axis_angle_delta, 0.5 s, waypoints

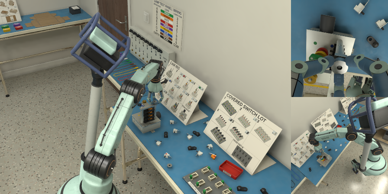R 284 550 187, -1 0 -100, 9 -100 0, 21, tips 0 -18 146, 16 10 146, -17 9 146. Base. Camera 88 -1042 1284, 7 83 -55, 100 -9 -1

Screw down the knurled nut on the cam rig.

rotation: 0.00 0.00 -1.00 5.5; gripper: 2.6; thumb: 0.0 -0.3 0.0; index: 0.3 0.2 0.0; middle: -0.3 0.1 0.0
base: 0.0 0.0 0.0
